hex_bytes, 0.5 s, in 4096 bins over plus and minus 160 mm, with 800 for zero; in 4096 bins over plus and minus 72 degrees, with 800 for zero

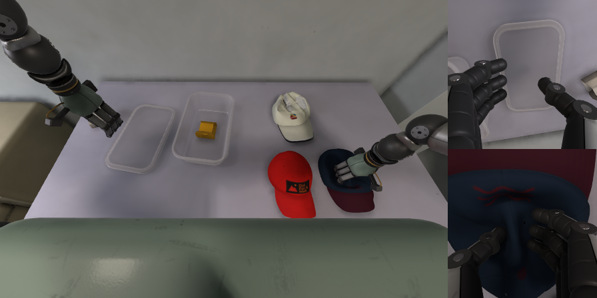R 491 645 247, 0 100 1, -100 0 -8, 29, tips 0 -30 145, 23 21 146, 0 17 146, -23 13 146. L -380 429 334, -1 100 0, -94 -1 34, 41, tips 0 30 145, 23 -28 147, 0 -28 147, -23 -28 147. Base. Head 0 60. Camera 1413, 0 87 50, 100 0 0

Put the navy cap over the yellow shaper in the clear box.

800800800800800800D268008008008007DA8008007C88008007C2800800800800800800800AE9800800800800800800800800800800800800800800800800800
